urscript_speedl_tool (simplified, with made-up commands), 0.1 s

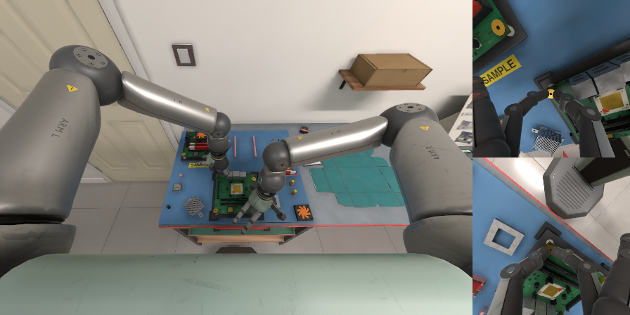R 84 629 200, -7 100 -5, -73 -9 -68, 2, tips 0 -13 145, 23 103 129, 0 8 146, -23 102 129. L -83 630 368, -10 99 5, 84 11 -53, 5, tips 0 12 145, 23 -102 130, 0 -11 146, -23 -103 129. Base. Head 0 54. Camera 691, 0 81 58, 100 0 0

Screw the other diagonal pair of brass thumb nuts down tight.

right: speedl(in_tool([-0.003, 0.001, -0.026, 0.02, -0.10, 1.08]), a=5)
right: rq_move(230)
right: set_thumb([0.000, 0.000, 0.000])
right: set_index([0.000, 0.000, 0.000])
right: set_middle([0.000, 0.000, 0.000])
right: set_ring([0.000, 0.000, 0.000])
left: speedl(in_tool([-0.002, -0.001, -0.029, 0.03, 0.11, 1.09]), a=5)
left: rq_move(240)
left: set_thumb([0.000, 0.000, 0.000])
left: set_index([0.000, 0.000, 0.000])
left: set_middle([0.000, 0.000, 0.000])
left: set_ring([0.000, 0.000, 0.000])
set_base([0.000, 0.000, 0.00])
set_head([0.00, 0.00])
